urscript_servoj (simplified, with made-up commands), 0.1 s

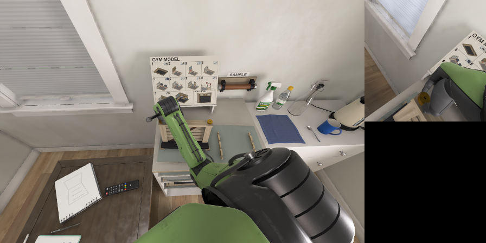R joints 18 5 110 -91 8, 552 -189 230, 1 0 -100, 99 -13 1, 9, tips 4 30 123, 17 64 126, 6 43 71, -10 41 63. Torso joints 893. Base. Head -33 52. Camera 114 -41 791, 52 -34 -79, -55 -84 0
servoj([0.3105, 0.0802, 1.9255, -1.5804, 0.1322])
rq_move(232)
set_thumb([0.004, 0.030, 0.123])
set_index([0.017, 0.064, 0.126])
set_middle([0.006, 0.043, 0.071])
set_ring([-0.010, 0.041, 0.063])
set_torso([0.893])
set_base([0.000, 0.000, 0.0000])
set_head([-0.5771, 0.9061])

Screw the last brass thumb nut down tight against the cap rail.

servoj([0.3113, 0.0806, 1.9270, -1.5844, 0.1371])
rq_move(213)
set_thumb([0.015, 0.024, 0.124])
set_index([0.015, 0.070, 0.126])
set_middle([0.006, 0.043, 0.070])
set_base([0.000, 0.000, -0.0002])
